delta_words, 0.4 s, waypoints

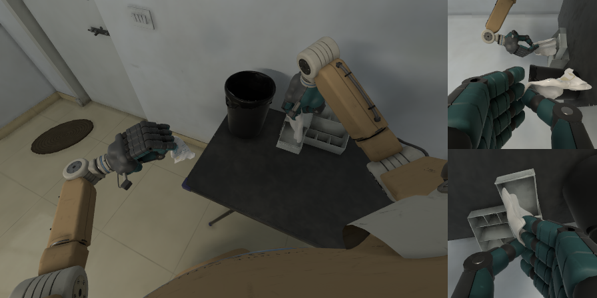R 294 500 550, 25 91 34, -79 -1 61, 0, tips 0 -9 179, 43 8 184, 14 8 184, -14 8 184, -43 8 184. L -186 496 395, 91 -11 41, 12 99 2, 0, tips 0 11 179, 43 -7 184, 14 -7 184, -14 -6 183, -43 -6 183. Camera 1488, 0 81 58, 100 0 0

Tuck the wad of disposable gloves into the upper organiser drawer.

R right 3 down 18 away 3 tipaway 0t500524487i500487494m500487494r500487494l500487494 L right 0t500475486i500511494m500511494r500511494l500511494
